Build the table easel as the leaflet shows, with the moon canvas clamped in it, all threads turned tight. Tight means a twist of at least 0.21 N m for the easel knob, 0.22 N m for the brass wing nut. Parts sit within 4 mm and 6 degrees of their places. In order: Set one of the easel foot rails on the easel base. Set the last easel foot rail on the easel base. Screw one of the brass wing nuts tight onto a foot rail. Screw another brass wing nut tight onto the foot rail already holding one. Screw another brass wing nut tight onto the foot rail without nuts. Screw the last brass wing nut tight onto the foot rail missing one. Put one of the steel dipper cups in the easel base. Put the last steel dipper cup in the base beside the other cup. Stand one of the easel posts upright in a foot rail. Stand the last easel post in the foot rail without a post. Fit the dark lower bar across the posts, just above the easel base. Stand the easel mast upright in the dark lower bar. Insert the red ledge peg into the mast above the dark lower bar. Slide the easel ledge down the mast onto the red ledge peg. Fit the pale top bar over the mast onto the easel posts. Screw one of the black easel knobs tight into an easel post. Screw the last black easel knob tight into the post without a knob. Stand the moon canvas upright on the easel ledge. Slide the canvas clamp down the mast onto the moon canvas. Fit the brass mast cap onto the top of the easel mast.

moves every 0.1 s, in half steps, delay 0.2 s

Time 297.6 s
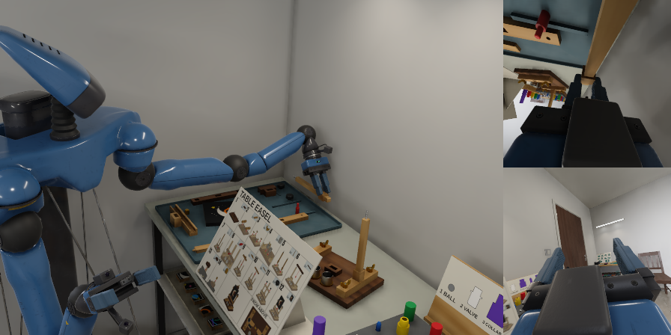C522 R452644463563441449437500423094e383745520 L577700685529578444589500546023e494672677

R497460501e499460502 L500460500e500460500
R500458500e500460500 L500460500e500460500
R500458500e500458500 L500458500e500460500
R500458500e500458500 L498456499e500460500
R498460499e497460501 L497460501e500460500
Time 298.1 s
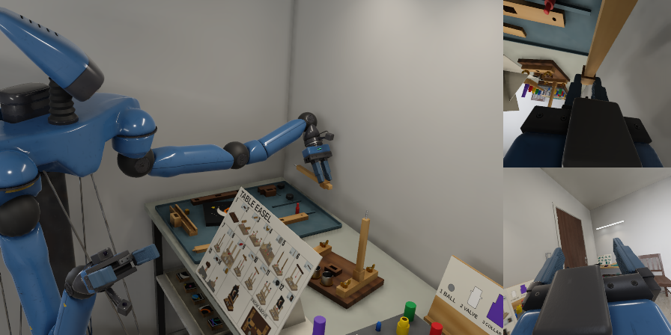C522 R452630464563441449437500423094e384733519 L577686685529578444589500546023e494660677

R498460499e499460502 L499460502e500460500
R500462500e499460502 L500460500e500460500
R500458500e500460500 L500458500e500460500
R500458500e501458498 L500458500e500460500
R498460499e499460502 L500460500e500460500
